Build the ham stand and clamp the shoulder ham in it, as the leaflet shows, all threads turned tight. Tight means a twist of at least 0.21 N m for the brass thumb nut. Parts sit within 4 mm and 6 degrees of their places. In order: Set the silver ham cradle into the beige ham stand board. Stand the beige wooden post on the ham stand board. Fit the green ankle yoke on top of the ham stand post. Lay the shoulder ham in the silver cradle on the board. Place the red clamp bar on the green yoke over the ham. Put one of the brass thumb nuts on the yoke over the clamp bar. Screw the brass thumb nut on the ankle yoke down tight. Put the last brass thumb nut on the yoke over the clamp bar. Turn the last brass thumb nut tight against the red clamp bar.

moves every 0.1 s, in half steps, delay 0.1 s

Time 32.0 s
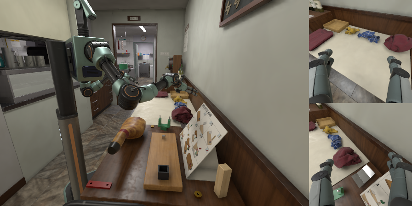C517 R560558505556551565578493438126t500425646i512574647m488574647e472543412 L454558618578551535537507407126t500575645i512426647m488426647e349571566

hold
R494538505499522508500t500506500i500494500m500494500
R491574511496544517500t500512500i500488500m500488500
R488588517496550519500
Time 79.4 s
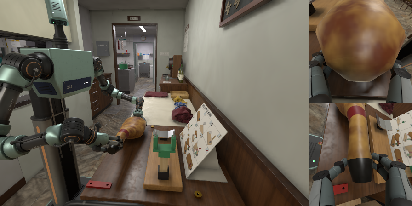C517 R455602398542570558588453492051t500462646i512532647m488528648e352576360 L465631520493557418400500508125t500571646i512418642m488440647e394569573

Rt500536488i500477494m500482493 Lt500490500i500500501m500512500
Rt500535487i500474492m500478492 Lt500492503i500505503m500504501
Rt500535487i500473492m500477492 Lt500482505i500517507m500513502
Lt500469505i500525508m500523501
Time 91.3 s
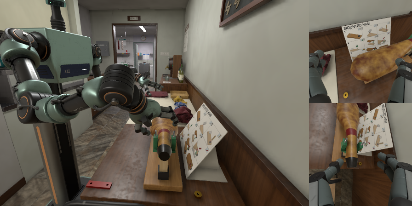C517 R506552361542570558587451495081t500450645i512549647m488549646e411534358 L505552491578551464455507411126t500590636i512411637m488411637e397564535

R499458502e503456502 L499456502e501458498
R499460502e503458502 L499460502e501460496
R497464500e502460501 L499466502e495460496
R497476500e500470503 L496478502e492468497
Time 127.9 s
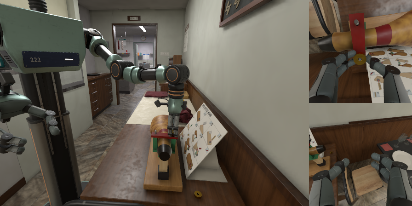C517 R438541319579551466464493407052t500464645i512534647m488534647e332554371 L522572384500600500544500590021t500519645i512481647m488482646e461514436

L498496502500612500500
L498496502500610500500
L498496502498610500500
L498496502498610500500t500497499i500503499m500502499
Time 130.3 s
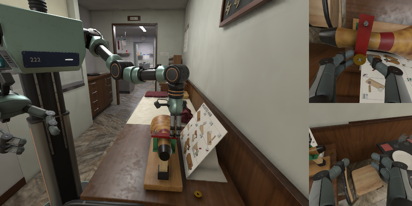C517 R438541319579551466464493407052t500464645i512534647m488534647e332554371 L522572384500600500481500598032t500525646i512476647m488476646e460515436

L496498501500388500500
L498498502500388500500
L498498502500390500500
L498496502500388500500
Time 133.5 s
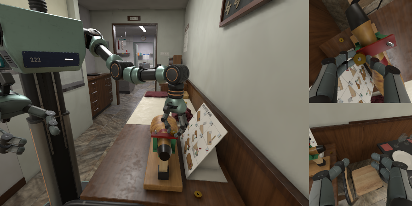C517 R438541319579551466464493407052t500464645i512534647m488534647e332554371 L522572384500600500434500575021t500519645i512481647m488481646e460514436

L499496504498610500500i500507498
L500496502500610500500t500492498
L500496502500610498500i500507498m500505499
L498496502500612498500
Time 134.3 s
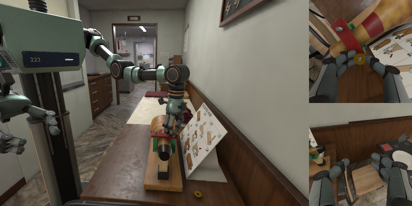C517 R438541319579551466464493407052t500464645i512534647m488534647e332554371 L522572384500600500581500558020t500519645i512482647m488482646e461514436

L498496502500610500500t500496499i500504499m500502499
L498496502500610500500t500498499i500502499m500501499
L498496502498610500500t500499500i500500499m500499500
L496496501498582500500t500501500i500498500m500498500
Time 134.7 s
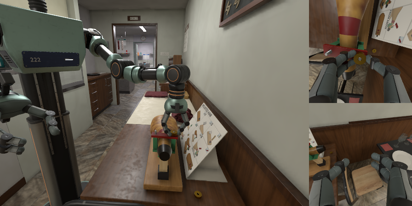C517 R438541319579551466464493407052t500464645i512534647m488534647e332554371 L522572384500600500598500479022t500520645i512481647m488481646e461513435

L496496501500536498500t500503500i500497500m500497500
Lt500504500i500496500m500496500
L497498504500500500500
Li500497500
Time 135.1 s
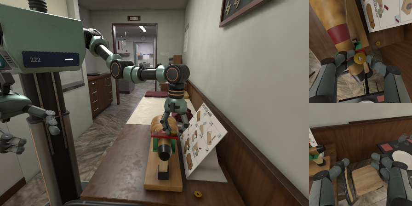C517 R437541319579551466464493407052t500464645i512534647m488534647e332554371 L522571384500600500589500454028t500523646i512478647m488478646e461513435

L499498504500494500500t500502500
L499498504500458500500m500499500
L497498504500416500500
L497498504500396500500
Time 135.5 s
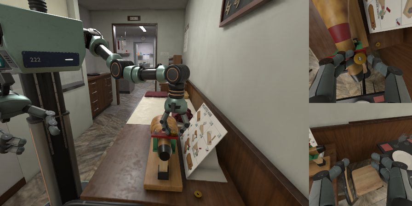C517 R438541319579551466464493407052t500464645i512534647m488534647e332554371 L522571384500600500597500475032t500525646i512476647m488476646e461513435

L497498504500392500500
L497498504500390500500
L497498505500390500500
L497498505500390500500
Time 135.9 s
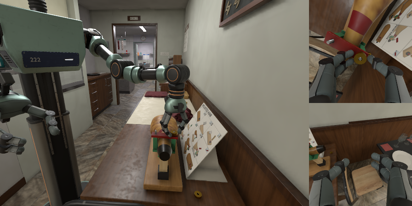C517 R438541319579551466464493407052t500464645i512534647m488534647e332554371 L522572384500600500584500554032t500526646i512476647m488476646e461514435

L497496504500390500500
L495496503500388500500
L495498503500390500500
L495498503500390500500
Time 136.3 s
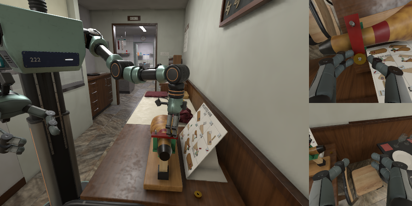C517 R438541319579551466464493407052t500464645i512534647m488534647e332554371 L522571384500600500517500599033t500526646i512476647m488476646e460514436

L498498502500388500500
L496498501500388500500
L496496501500390500500
L496498501500390500500
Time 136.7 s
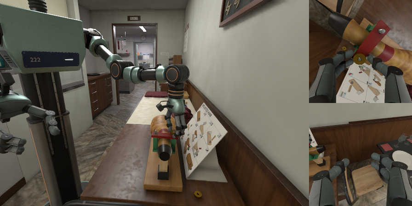C517 R438541319579551466464493407052t500464645i512534647m488534647e332554371 L521572384500600500437500578033t500526646i512476647m488476646e460514436

L498498502500392500500
L498498502500388500500
L498496502500390498500
L498496500500388498500
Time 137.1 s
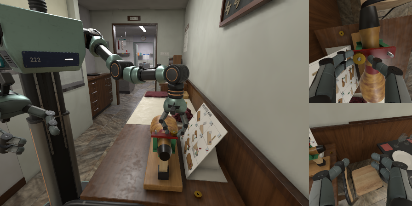C517 R438541319579551466464493407052t500464645i512534647m488534647e332554371 L521571384500600500400500506033t500526646i512476647m488476646e460514435

L498498500500390500500
L498498502498388500500
L500498502500388500500
L500498502500388500500
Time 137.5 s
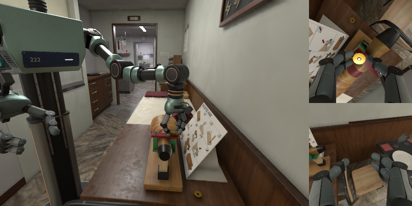C517 R438541319579551466464493407052t500464645i512534647m488534647e332554371 L521572384500600500428500430033t500526646i512476647m488476646e460514435

L500496502500390500500t500496500i500504500m500503500
L499498504500390500500t500494500i500505500m500504500
L500498502500388500500i500505500m500504500
L500498502500392500500t500494500i500505500m500504500
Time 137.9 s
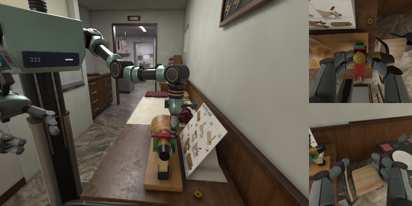C517 R438541319579551466464493407052t500464645i512534647m488534647e332554371 L522571384500600500503500400026t500522646i512479647m488478646e461513435

L499498504500398500500t500500499i500502500m500504501
L497498504500472500500i500500499m500504500
L496498501500558500500t500494498i500505498m500503499
L496498501500600500500t500481493i500513495m500510495
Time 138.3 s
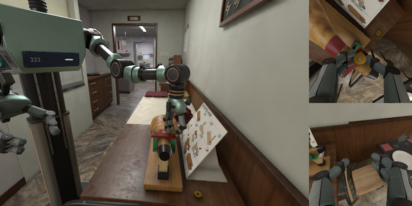C517 R438541319579551466464493407052t500464645i512534647m488534647e332554371 L522571384500600500542500409023t500521645i512481647m488482647e461513435

L496498501498608500500t500475490i500519493m500514494
L495496503498608500500m500515494
L497496505500610498500i500519493
L497496504500610498500
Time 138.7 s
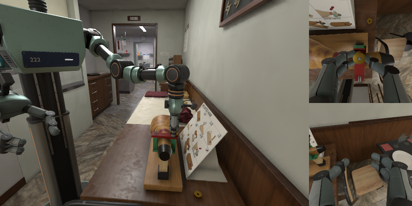C517 R438541319579551466464493407052t500464645i512534647m488534647e332554371 L522572383500600500463500407018t500517645i512481646m488482646e460514435

L497496504500610500500
L497496504500608500500
L497496504500608500500
L497496504500610500500
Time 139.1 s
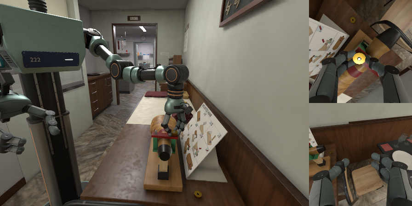C517 R438541320579551466464493407052t500464645i512534647m488534647e332554371 L521572384500600500407500464018t500517645i512481646m488482646e460514435

L497496504498612500500
L497496504498610500500
L498496502500608500500t500477489i500521492m500517493
L498496502500610500500t500474487i500524491m500520492
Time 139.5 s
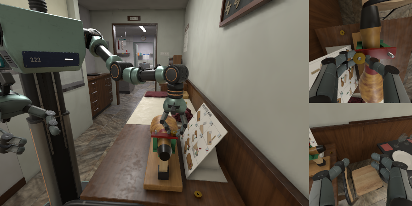C517 R438541320579551466464493407052t500464645i512534647m488534647e332554371 L522572384500600500411500545018t500517645i512481646m488482646e460515436

L498496502500610500500t500471484i500526489m500522490
L498496502500610500500i500525489
L498496502500610500500m500521491
L498496502500610500500
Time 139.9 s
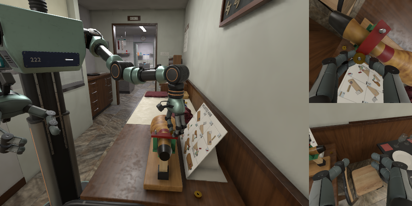C517 R438541320579551466464493407052t500464645i512534647m488534647e332554371 L522572385500600500472500596018t500517645i512482646m488483646e460515436

L498496502500610500500
L496496501500612498500
L496496501500612498500
L496496501500610500500
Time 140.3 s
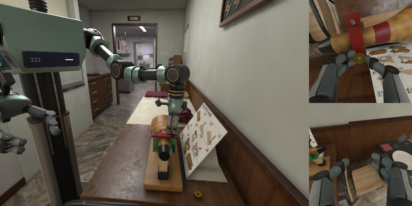C517 R438541319579551466464493407052t500464645i512534647m488534647e332554371 L522572384500600500552500585018t500517645i512481646m488483646e460514436

L496496501500606500500
L495496503500572500500t500472485i500528488m500519492
Lt500474486i500532486m500511495
L496498507502506500500i500533485m500505498
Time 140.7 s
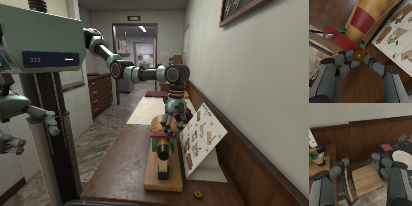C517 R437541319579551466464493407052t500464645i512534647m488534647e332554371 L522571383500600499591500540012t500515644i512478647m488493642e461514435

hold
hold
hold
hold
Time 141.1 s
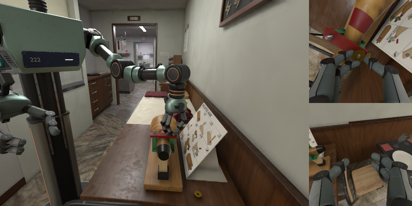C517 R438541319579551466464493407052t500464645i512534647m488534647e332554371 L522571383500600500592500540014t500515644i512477647m488492643e461513435

Lt500485493i500520493m500502499
Lt500499500i500502500m500501500
Lt500501500i500499500m500499500
Lt500503500i500498500m500497500
Lt500503500i500497500m500496500
Lt500506500i500496499m500489501
Lt500507501m500485503
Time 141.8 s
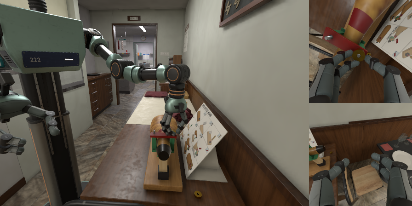C517 R438541319579551466464493407052t500464645i512534647m488534647e332554372 L522571383500600500592500539021t500519644i512474648m488489643e461513435

Li500498499m500482504
Lt500504501i500502500m500483504
Li500503500m500494502
Lm500501500
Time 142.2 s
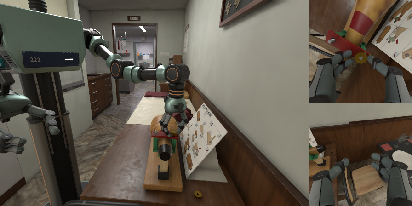C517 R437541320579551466464493407052t500464645i512534647m488534647e332554371 L522571384500600500592500539036t500525645i512473647m488471647e461513435

hold
hold
hold
L497498504t500497500i500504500m500503500
Lt500495500i500505500m500505500
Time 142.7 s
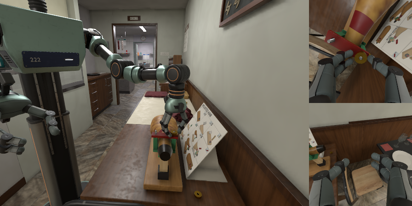C517 R438541319579551466464493407052t500464645i512534647m488534647e332554371 L522571384500600500592500539033t500525645i512475647m488475647e461513435

Li500505500
Lt500495500i500505500m500505500
Lt500501500i500505500m500505500
Lt500501500i500505500m500505500
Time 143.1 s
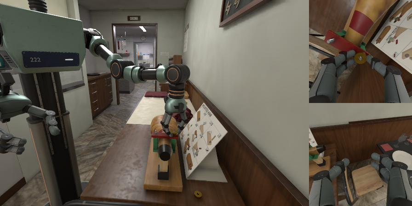C517 R438541319579551466464493407052t500464645i512534647m488534647e332554371 L522571384500600500592500540024t500522646i512480647m488480647e461513435

Li500501500m500505500
Lm500505500
Lm500505500
Lt500499500i500502500m500501500
Lt500490496i500509497m500506497
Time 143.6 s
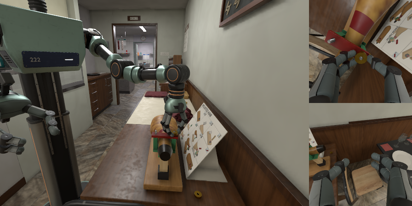C517 R438541319579551466464493407052t500464645i512534647m488534647e332554371 L522571384500600500592500539021t500522645i512483647m488486646e461513435

Lt500482493i500515495m500512495
L499498504500504500500t500477490i500518492m500517492
L500496502500538500500m500516493
L498496502498572500500
L498496502498560498500t500478491i500518493m500517493
Lt500475489i500522491m500518492
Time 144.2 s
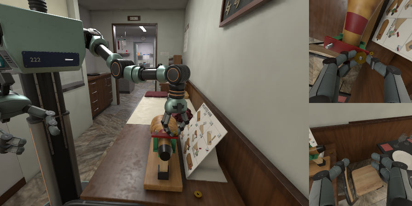C517 R438541319579551466464493407052t500464645i512534647m488534647e332554371 L522572384500600500600500508018t500520645i512483646m488487646e461514435

L497496505500506500500t500472486i500525489m500520490
Lt500471485i500526488
hold
Lm500519491
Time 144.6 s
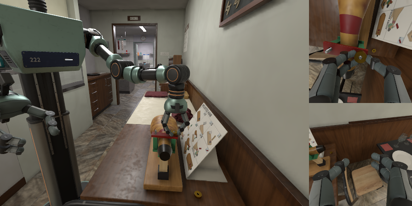C517 R438541319579551466464493407052t500464645i512534647m488534647e332554371 L522572383500600500600500502017t500520644i512482647m488489645e461514435

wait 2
Lt500483494i500515495m500511496
Lt500498500i500502500m500501500
Lt500501500i500499500m500498500
Lt500502500i500498500m500497500
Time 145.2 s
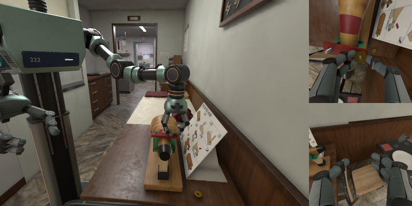C517 R437541319579551466464493407052t500464645i512534647m488534647e332554371 L522571383500600500600500502019t500521645i512481647m488488646e461514435

Lt500503499i500497499m500497499
Lt500503499m500497499
Li500497500m500497500
Lt500499500i500498500m500498500
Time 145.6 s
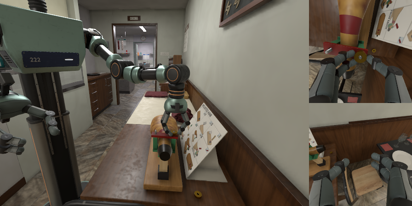C517 R438541319579551466464493407052t500464645i512534647m488534647e332554371 L522571384500600500600500502026t500524644i512478646m488484645e461514435

L499498506500480500500t500498500i500499500
L499498504500442500500
L497498504500414500500
L497498504500406500500
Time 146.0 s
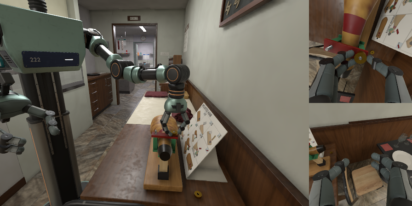C517 R437541319579551466464493407052t500464645i512534647m488534647e332554371 L522571384500600500595500531026t500523644i512477647m488482646e461514436

L497498504500424500500m500501500
L497498504500462500500
L497498504500490500500t500499500
Lm500502499
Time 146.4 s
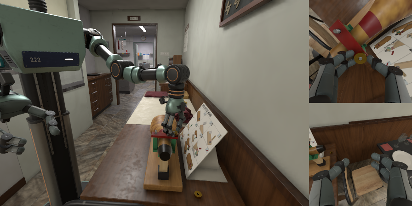C517 R438541319579551466464493407052t500464645i512534647m488534647e332554371 L522572384500600500573500568026t500523644i512477646m488482646e461514436

Lt500502501i500505500m500499501
hold
Lt500502501m500498501
Li500505500
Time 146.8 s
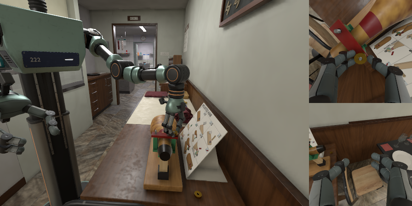C517 R438541319579551466464493407052t500464645i512534647m488534647e332554371 L522572384500600500573500568027t500525645i512481647m488480647e461514436

Li500505500
Li500502500
Lt500489497i500507497m500509497
Lt500478491i500516493m500518493
Lt500473488i500520491m500521491
Lt500481492i500516493m500515494
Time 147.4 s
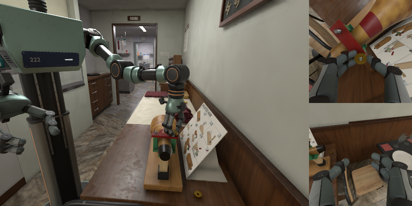C517 R438541319579551466464493407052t500464645i512534647m488534647e332554371 L522572384500600500573500568020t500521644i512484646m488483646e461514436

L498496502500512500500t500479491i500518493m500517494
L498496502500540500500t500476490i500520492m500519493
L498496502500550500500t500473487i500522490m500521491
L497496504500528500500t500472487i500525489m500521491
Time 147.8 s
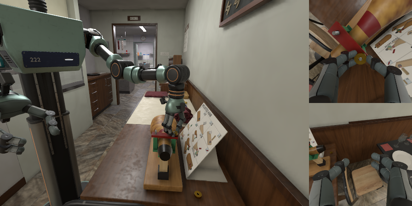C517 R438541319579551466464493407052t500464645i512534647m488534647e332554371 L522572384500600500584500554019t500520644i512483646m488486645e461513435

Li500526488
L497496505500502500500m500518492
hold
hold
